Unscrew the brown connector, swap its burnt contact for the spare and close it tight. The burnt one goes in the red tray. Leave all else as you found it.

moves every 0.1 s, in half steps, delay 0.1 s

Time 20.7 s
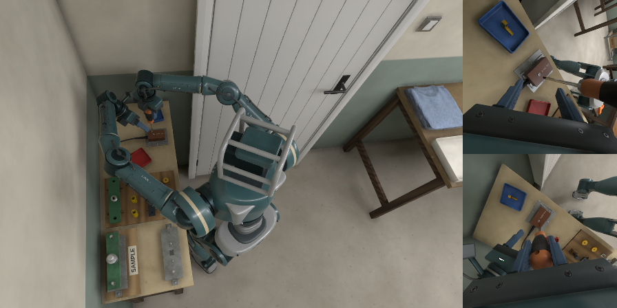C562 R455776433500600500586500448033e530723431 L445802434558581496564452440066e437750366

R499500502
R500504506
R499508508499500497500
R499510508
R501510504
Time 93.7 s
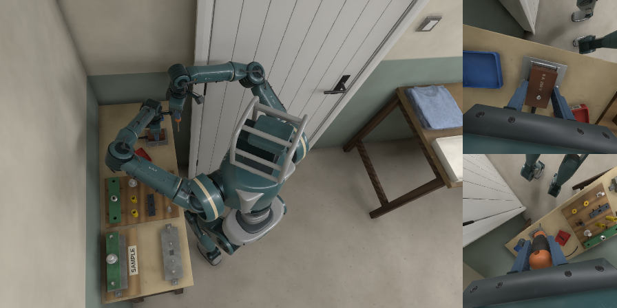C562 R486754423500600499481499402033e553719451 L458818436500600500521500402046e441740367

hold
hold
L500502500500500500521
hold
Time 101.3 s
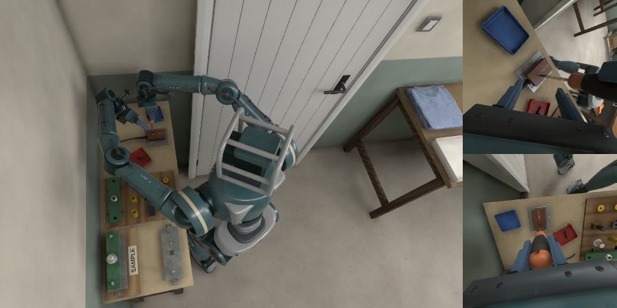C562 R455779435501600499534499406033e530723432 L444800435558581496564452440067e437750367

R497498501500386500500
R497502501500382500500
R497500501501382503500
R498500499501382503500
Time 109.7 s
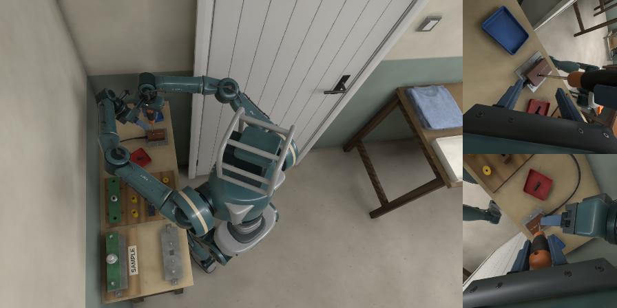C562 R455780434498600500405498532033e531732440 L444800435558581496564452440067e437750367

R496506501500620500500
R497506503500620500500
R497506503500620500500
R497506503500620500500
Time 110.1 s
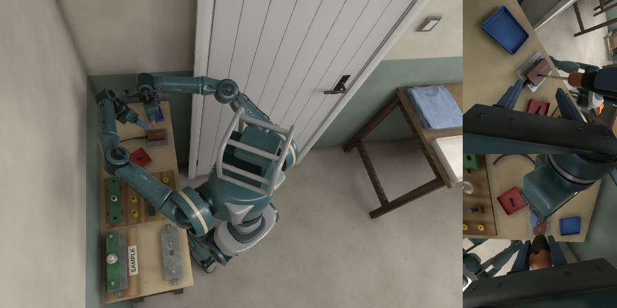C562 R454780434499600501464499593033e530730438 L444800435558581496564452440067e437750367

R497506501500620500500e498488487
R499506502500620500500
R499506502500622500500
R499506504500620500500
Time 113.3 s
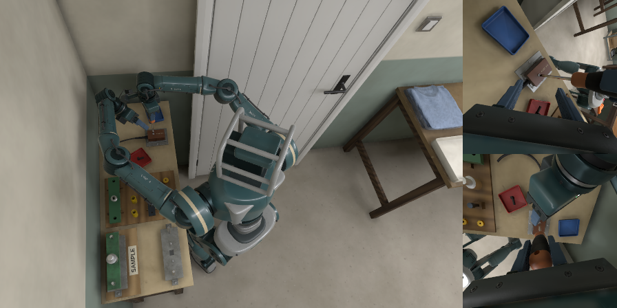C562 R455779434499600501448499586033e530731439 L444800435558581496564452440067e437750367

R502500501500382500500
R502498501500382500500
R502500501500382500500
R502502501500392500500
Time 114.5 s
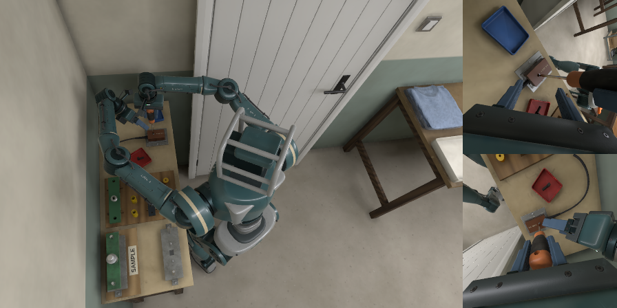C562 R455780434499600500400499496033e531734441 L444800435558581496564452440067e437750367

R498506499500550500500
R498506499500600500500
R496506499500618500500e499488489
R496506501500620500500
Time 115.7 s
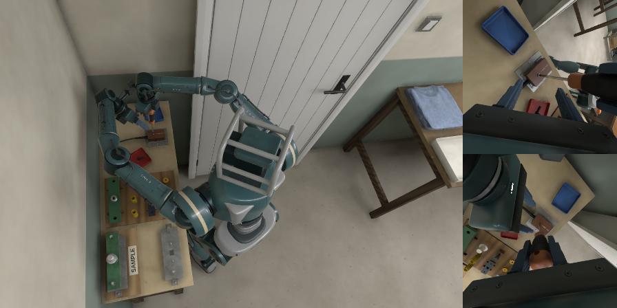C562 R454780435500600501550499587033e529729436 L444800435558581496564452440067e437750367

R501506503500620500500
R501506503500620500500
R501506503500620500500
R502506501501620498500
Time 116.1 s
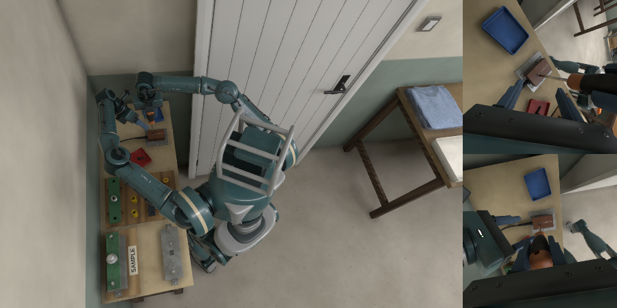C562 R455780435501600500599499516033e530727435 L444800435558581496564452440067e437750367

R502506501501620498500
R502506501501620498500
R503506499501620498500e502484488
R503504499501610498500
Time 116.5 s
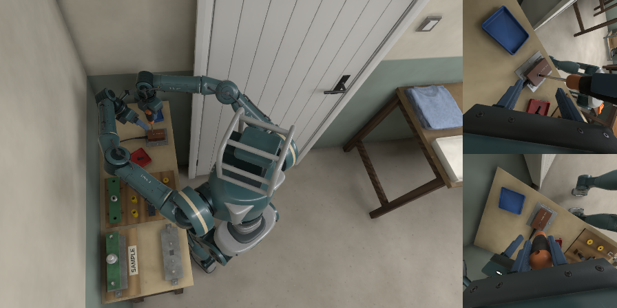C562 R455780436501600499574499433033e530725433 L444800435558581496564452440067e437750367

R501498498500568500500
R500490500500512500500
R499488502500452500500
R497494501500406500500
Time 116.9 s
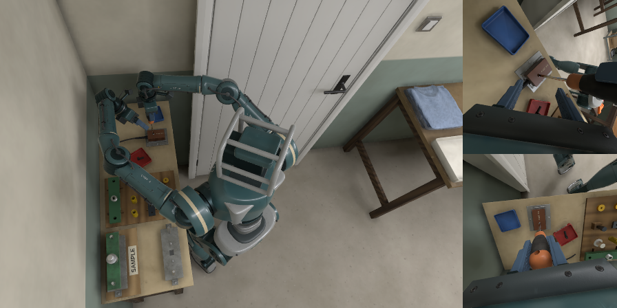C562 R455780435500600499533499405033e530722432 L444800435558581496564452440067e437750367

R497500501500386500500
R497500501500382500500
R498498499502382501500
R498500499502382501500
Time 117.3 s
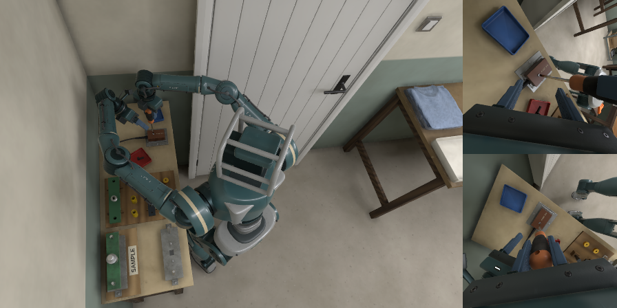C562 R455779436501600499591498458033e529725433 L444800435558581496564452440067e437750367

R498500499500382500500
R498500499500384500500e499504502
R499500497500382500500
R499498497500382500500
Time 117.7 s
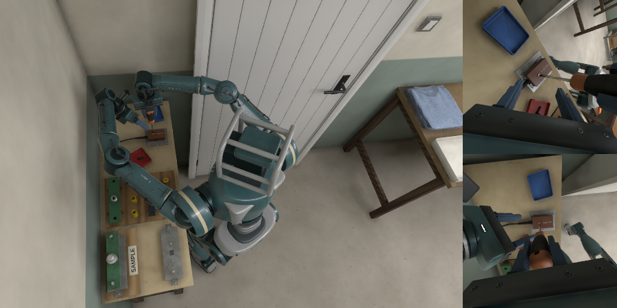C562 R454779435501600501590499543033e529727434 L444800435558581496564452440067e437750367

R499500497500382500500
R499500497499382502500
R501500496500382500500
R501500498500382500500
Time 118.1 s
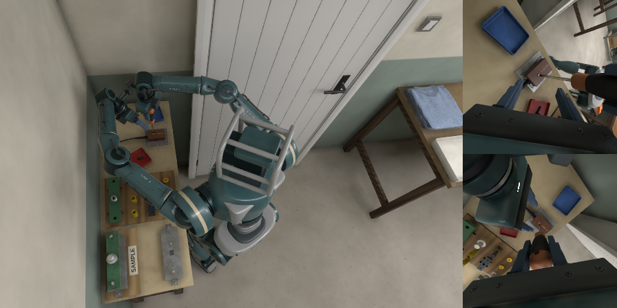C562 R454779435500600501523499597033e529729436 L444800435558581496564452440067e437750367

R501498498500382500500
R503500499500382500500
R503500499500382500500
R503500499500382500500e505502506
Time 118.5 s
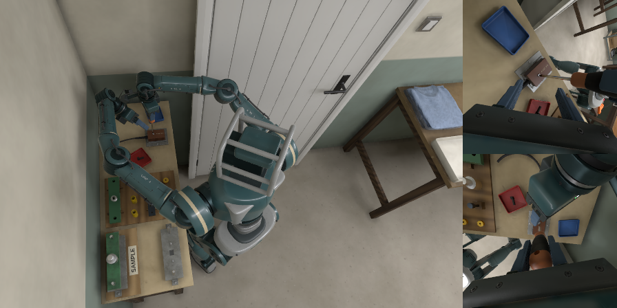C562 R454779434499600501439499579033e530731438 L444800435558581496564452440067e437750367

R503500499500382500500
R504498501500382500500
R504500501500382500500
R501502503500392500500
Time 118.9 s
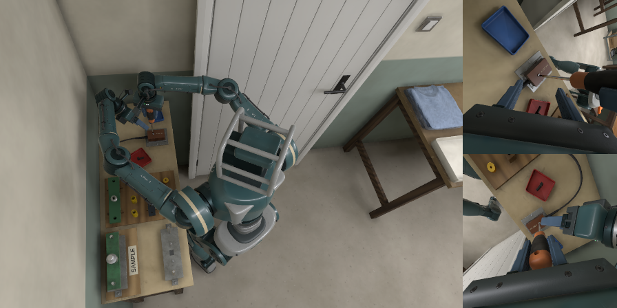C562 R455779434499600500400499503033e531732440 L444800435558581496564452440067e437750367

R500508500
R501514498500500500500
R498512499500550500500
R498506499500576500500
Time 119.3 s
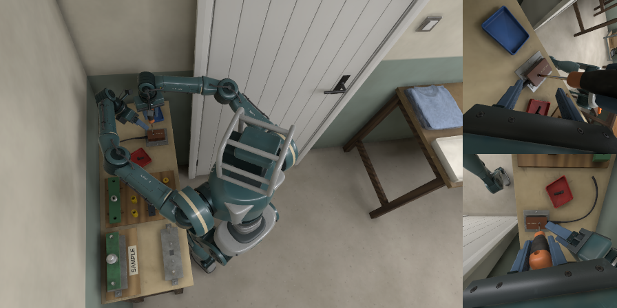C562 R455781434499600499408499460033e531734441 L444800435558581496564452440067e437750367

R498506499500556500500
hold
R500506500500504500500
hold
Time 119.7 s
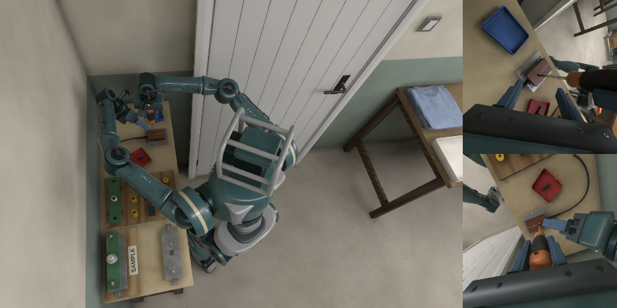C562 R455781434498600499400498496032e531734441 L444800435558581497564452440067e437750367

R497506501500510500500
R497506501500550500500
R496506499500594500500
R496506499500616500500
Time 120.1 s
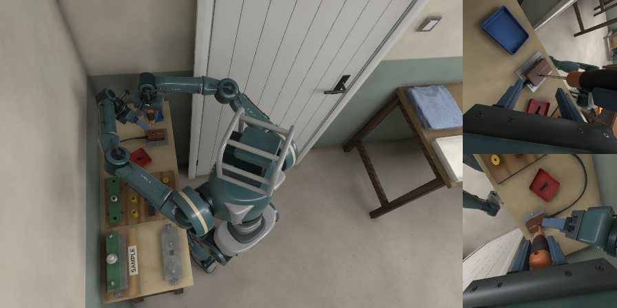C562 R455781434498600500401498512032e531733441 L444800435558581496564452440067e437750367

R496506501500620500500e499486489
R497506501500620500500
R497506503500618500500
R497506503500618500500
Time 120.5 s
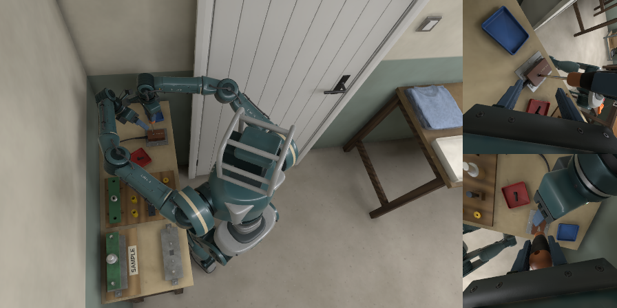C562 R454781434499600501445498583032e530731439 L444800435558581497564452440067e437750367

R497506503500620500500
R499506502500622500500
R499506502500620500500
R499506502500620500500
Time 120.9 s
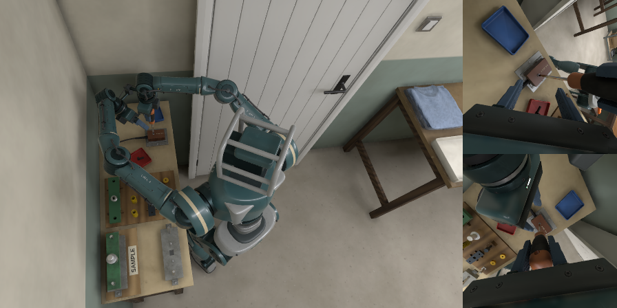C562 R454781435500600501530499595032e529729437 L444800435558581496564452440067e437750367

R499506502500620500500
R501506503500620500500e499488489
R501506503500620500500
R501506503500620500500
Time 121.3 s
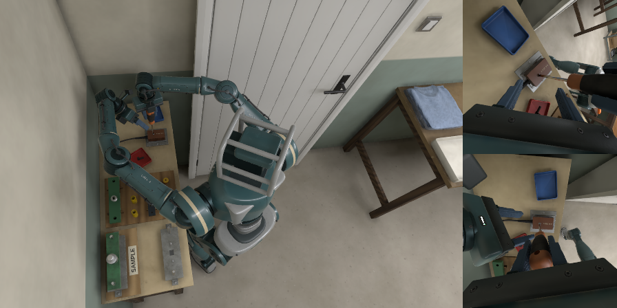C562 R454781435501600501593499537032e529727435 L444800435558581496564452440067e437750367

R502506501501620498500
R502506501501620498500
R502506501500618500500
R503506499500618500500
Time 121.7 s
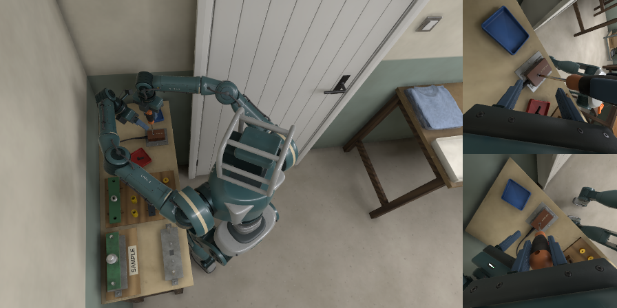C562 R455781435501600500587499451032e530725433 L444800435558581497564452440067e437750367

R501506498500612500500
R500498500501568498500
R500490500501514498500
R499490502500452500500
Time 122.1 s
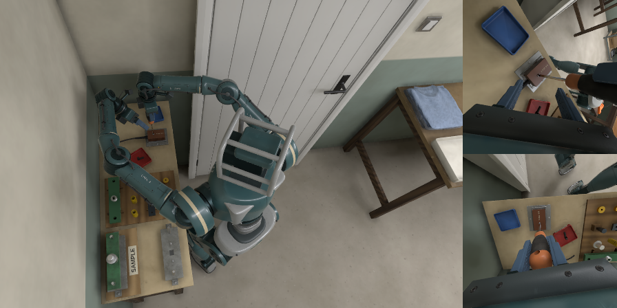C562 R455781435500600499535499406032e530723432 L444800435558581496564452440067e437750367

R497494501499406502500
R497498501500386500500e497508503
R497500501500382500500
R496500499502382501500
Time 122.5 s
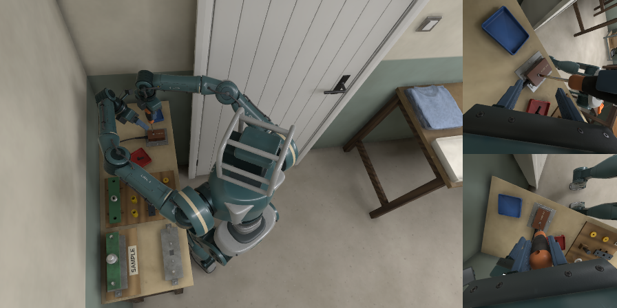C562 R455779436501600499579499439032e530725433 L444800435558581496564452440067e437750367

R498500499502382501500
R498498499500382500500
R498498499500384500500
R498500499500382500500
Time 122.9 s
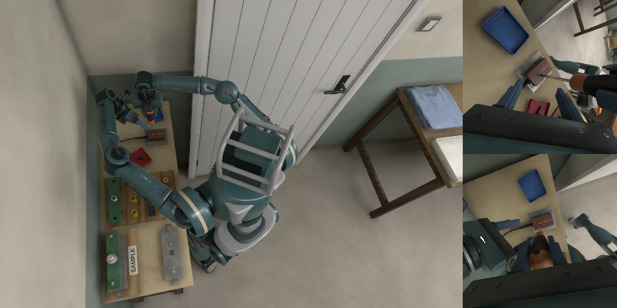C562 R454779435501600501597499523032e529727434 L444800435558581496564452440067e437750367

R499500497500380500500
R499500497500382500500
R499500496500384500500e505502506
R501500496500384500500
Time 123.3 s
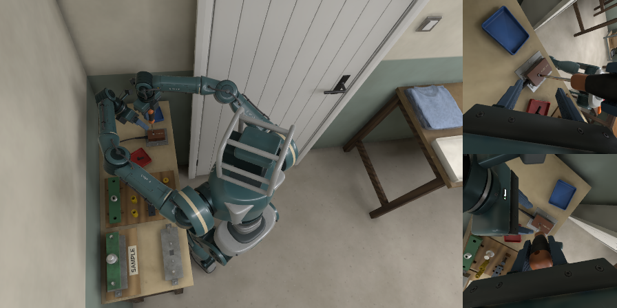C562 R454779435500600501553499585032e529729436 L444800435558581496564452440067e437750367

R501498498500382500500
R503500499500382500500
R503500499500382500500
R503500499500382500500
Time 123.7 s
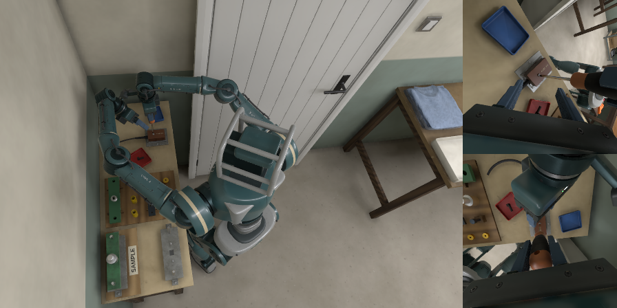C562 R454779434499600501458499591032e530730438 L444800435558581496564452440067e437750367

R503500499500382500500
R502500501500382500500
R502500501500382500500
R502500501500382500500
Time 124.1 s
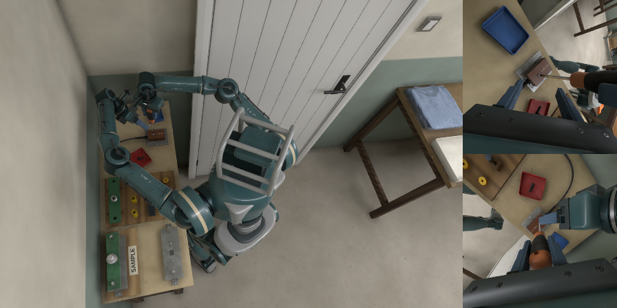C562 R455779434499600500407499536032e530733440 L444800435558581496564452440067e437750367

R502500501500392500500
R502508501500440500500e501502503
R500514500500500500500
R498510499500552500500
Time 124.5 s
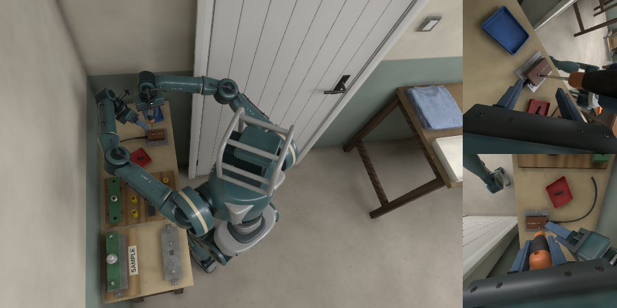C562 R455780434499600499410498457032e530734441 L444800435558581496564452440067e437750367

R499506497500578500500
R498506499500554500500
R498506499500522500500
hold
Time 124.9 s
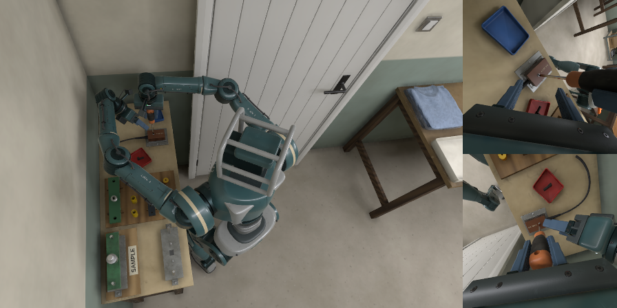C562 R455781434499600499400499494032e531733441 L444800435558581497564452440067e437750367

hold
R498506499500548500500
R498506499500598500500
R497506501500618500500
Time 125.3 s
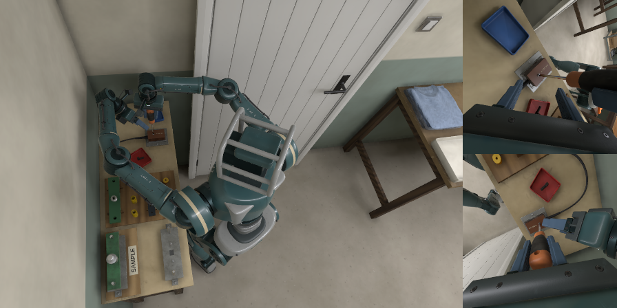C562 R455781434499600500401499510032e531733441 L444800435558581496564452440067e437750367

R496506501500618500500
R496506501500618500500
R497506501500620500500e499488489
R497506503500620500500
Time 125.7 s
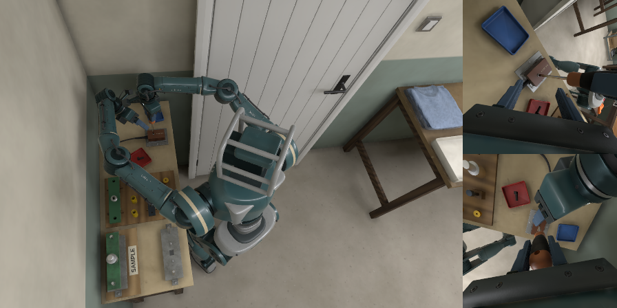C562 R455781434499600501435499576032e530732439 L444800435558581496564452440067e437750367

R497506503500618500500
R499506502500618500500
R499506502500620500500
R499506502500620500500
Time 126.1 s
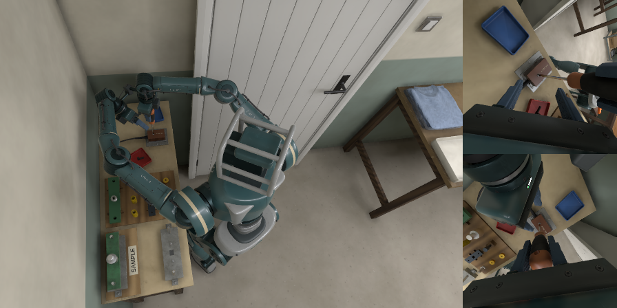C562 R454781435500600501528499596032e529730437 L444800435558581496564452440067e437750367

R499506502500620500500
R501506503500620500500
R501506503500620500500e499488491
R501506503500622500500
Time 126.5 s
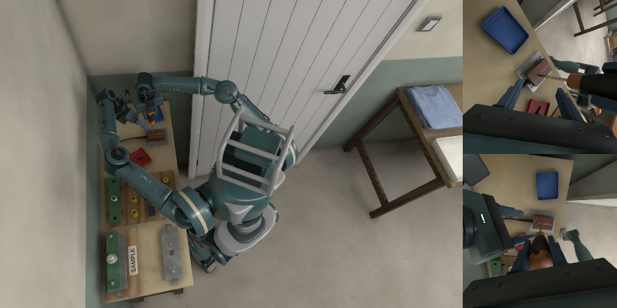C562 R455781435501600501591499541032e529728435 L444800435558581497564452440067e437750367

R501506503501616498500
R500506500501576498500
R500506500500532500500
hold
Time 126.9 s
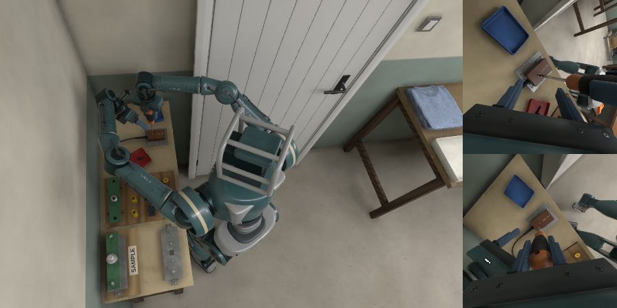C562 R455781435501600500595499470032e529726434 L444800435558581497564452440067e437750367

hold
R497506501500496500500 L500500500500500500484
R497502501500488500500
R499492502500490500500
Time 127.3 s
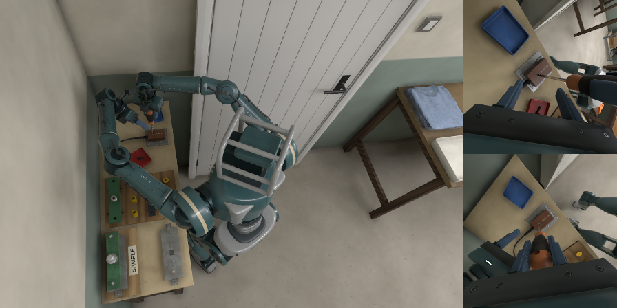C562 R455781435501600500595499470032e530726434 L444800435558581496564452440064e437750366

R502474501500494500500 L500494500503504499500
R509442499500484506500 L506464500513520498500
R520422496503470511500 L515434499528538498500
R537434495505452518500 L524432497541554496500
